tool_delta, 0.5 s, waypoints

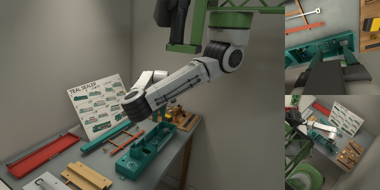R 107 496 911, 0 100 -1, 61 0 79, 67. Base. Camera 617, 1 37 93, 100 -3 0

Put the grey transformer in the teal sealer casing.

R539670512499501510500 B500500500
